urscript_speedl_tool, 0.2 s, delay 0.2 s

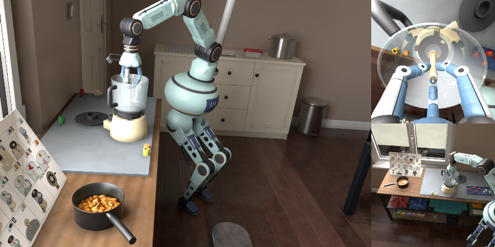R -208 444 1422, 0 100 -1, 16 1 99, 11, tips 0 -13 146, 12 7 146, -11 7 145. Base. Camera 694, 3 39 92, 100 -9 0

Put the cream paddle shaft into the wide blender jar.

speedl(in_tool([0.000, 0.000, 0.038, 0.00, 0.00, 0.00]), a=5)
rq_move(255)
set_thumb([0.000, 0.000, 0.000])
set_index([0.000, 0.000, 0.000])
set_middle([0.000, 0.000, 0.000])
set_base([0.000, 0.000, 0.00])
